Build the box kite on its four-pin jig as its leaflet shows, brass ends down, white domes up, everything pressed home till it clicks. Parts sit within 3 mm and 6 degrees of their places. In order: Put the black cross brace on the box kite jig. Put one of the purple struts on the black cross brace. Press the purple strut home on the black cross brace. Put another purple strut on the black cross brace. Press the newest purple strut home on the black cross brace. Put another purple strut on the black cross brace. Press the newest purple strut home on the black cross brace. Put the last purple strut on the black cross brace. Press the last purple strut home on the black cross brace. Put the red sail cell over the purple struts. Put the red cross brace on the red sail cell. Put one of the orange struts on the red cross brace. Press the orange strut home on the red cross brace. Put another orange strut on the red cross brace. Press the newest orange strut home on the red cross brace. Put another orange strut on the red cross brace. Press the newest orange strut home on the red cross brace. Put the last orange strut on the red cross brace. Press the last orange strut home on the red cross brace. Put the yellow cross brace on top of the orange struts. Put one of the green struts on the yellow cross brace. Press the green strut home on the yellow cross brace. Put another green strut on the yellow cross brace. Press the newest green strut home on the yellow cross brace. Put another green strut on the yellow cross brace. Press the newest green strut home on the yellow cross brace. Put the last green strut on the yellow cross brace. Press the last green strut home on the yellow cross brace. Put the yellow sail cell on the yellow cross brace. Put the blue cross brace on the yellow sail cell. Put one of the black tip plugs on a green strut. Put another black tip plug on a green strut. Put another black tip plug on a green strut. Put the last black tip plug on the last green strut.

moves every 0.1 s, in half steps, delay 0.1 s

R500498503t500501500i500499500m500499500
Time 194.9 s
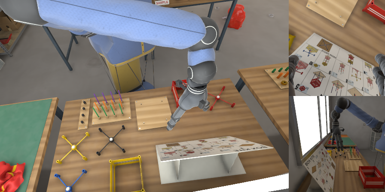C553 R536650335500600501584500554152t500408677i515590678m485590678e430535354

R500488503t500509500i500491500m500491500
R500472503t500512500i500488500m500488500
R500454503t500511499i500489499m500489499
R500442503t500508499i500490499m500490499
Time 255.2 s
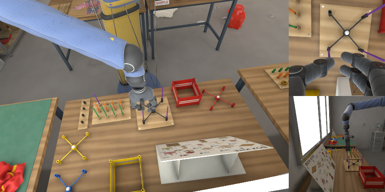C553 R490673361508599509599491513011t500483675i515517678m485517678e389537372

R498508503t500492504
Rt500492504
Rt500493503
R500498503
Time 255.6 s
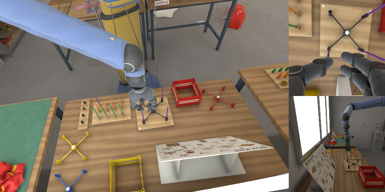C553 R489673361508599509599491513014t500481677i515517678m485517678e389537372

R499498504
R499488507
R499466507t500497501
R480458512t500502499
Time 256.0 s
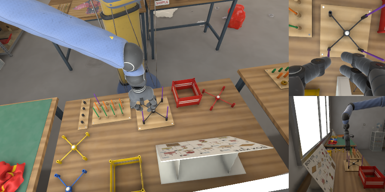C553 R489670362508599509599491513019t500475679i515517678m485517678e387536372

R443470526t500505498
R415488540t500505498e417494524
R401500544e411492529
R400504546500500500500e410498533
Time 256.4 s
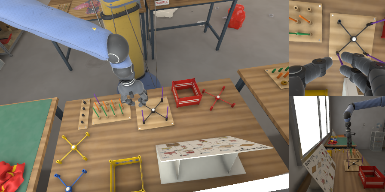C553 R473667368508599509599490513014t500480677i515517678m485517678e370533377

R400508546499500502500
R401504544
R400506546
R400508546
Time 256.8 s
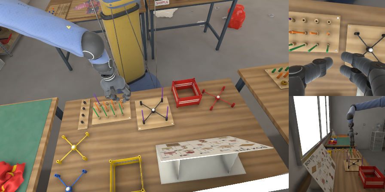C553 R451669377508599508599491513014t500481677i515517678m485517678e349534386

R398508544e408500557
R398506544e410496561
R400504546499500502500e415498565
R401506547
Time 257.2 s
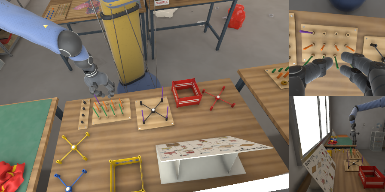C553 R429671386508599507599491513014t500481677i515517678m485517678e330533400

R404506544
R419510538
R444518525
R472516513
